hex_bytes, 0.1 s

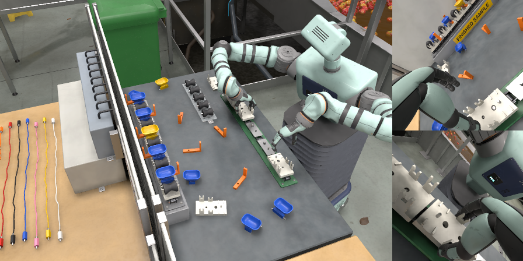R 199 1007 1219, 0 100 1, 94 -1 33, 50, tips 13 7 104, 18 69 105, 3 69 105. L 308 912 898, 0 100 -1, 95 0 33, 67, tips 13 0 105, 18 -79 105, 3 -79 105. Base. Camera 1904, -1 68 73, 100 2 0

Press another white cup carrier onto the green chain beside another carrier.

80580382980080080093080781F7E67FF7EC7F38007F38008008008008008008002C2800800800800800800800800800800800800
